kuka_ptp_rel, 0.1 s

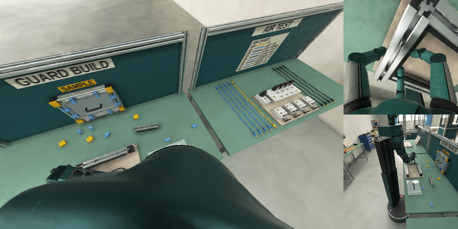R joints -96 31 63 22 -59 146, -16 530 78, -2 1 -100, 57 -82 -2, 56, tips 0 -45 153, 28 16 150, -28 16 151. Torso joints 811. Base. Camera 97 17 842, 52 12 -85, 22 -97 0

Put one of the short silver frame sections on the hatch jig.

PTP_REL {A1 0.02, A2 0.10, A3 -0.73, A4 0.17, A5 0.57, A6 -0.30}
GRIP(41.0)
